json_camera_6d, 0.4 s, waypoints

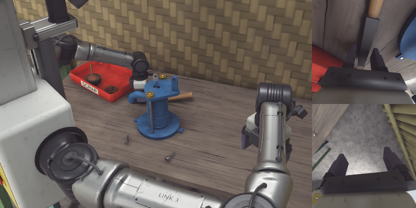R 273 125 1000, 4 79 62, 62 46 -64, 94. L -63 -36 1748, 4 79 61, -3 61 -79, 39. Base. Camera 1083, -4 -79 -62
{"right": {"position": [0.273, 0.125, 1.000], "rotation": [0.786, -0.406, 0.466, 0.617, 0.465, -0.636], "gripper": 0.094}, "left": {"position": [-0.063, -0.036, 1.748], "rotation": [0.999, -0.013, -0.053, -0.033, 0.615, -0.788], "gripper": 0.039}, "base": [0.000, 0.000, 0.000]}

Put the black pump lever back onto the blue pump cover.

{"right": {"position": [0.273, 0.125, 1.000], "rotation": [0.786, -0.406, 0.466, 0.617, 0.465, -0.635], "gripper": 0.094}, "left": {"position": [-0.062, -0.023, 1.758], "rotation": [0.998, -0.012, -0.055, -0.036, 0.616, -0.787], "gripper": 0.039}, "base": [0.000, 0.000, 0.000]}
